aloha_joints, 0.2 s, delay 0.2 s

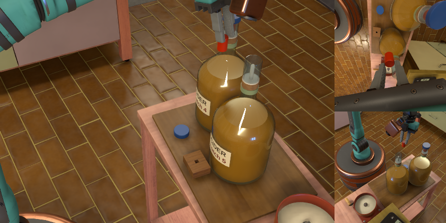R joints 10 -1 85 -14 92 76, 640 -154 410, 1 -26 -97, 100 6 0, 22. Camera 9 -686 975, 46 54 -70, 75 -66 -1
[0.167, -0.010, 1.492, -0.252, 1.598, 1.332, 0.20]

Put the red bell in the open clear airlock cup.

[0.287, 0.049, 1.387, -0.246, 1.606, 1.180, 0.18]
